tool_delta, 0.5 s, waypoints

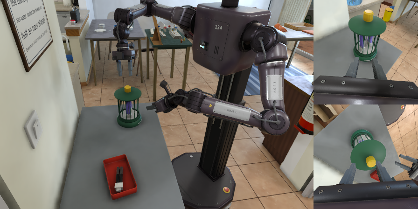R -154 474 1009, 8 95 -31, 93 -18 -32, 50. L -10 573 856, -64 56 53, 64 1 77, 34. Base. Camera 746, 1 55 84, 100 -3 0

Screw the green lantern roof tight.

R500498499498499496500 L499499496500500500499 B500500500
